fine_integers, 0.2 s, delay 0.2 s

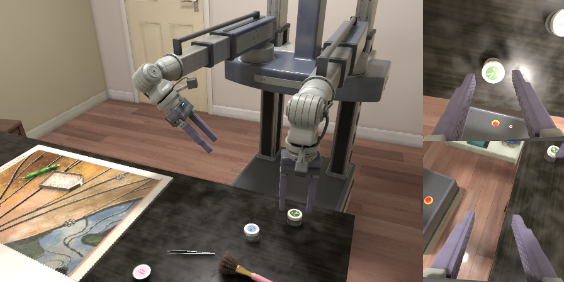R 610 -64 757, -20 64 -74, 95 30 0, 50. L 685 202 695, 1 0 -100, 37 -93 0, 49. Camera 1317 359 1227, -75 -44 -49, -49 87 -4
60975,-6438,75684,-14745,-20052,-5715,5043,68467,20154,69506,-30846,-5855,-215,4937

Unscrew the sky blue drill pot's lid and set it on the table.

60983,-6435,75641,-14742,-20048,-5720,5043,69165,19724,69448,-30871,-5720,-205,4937
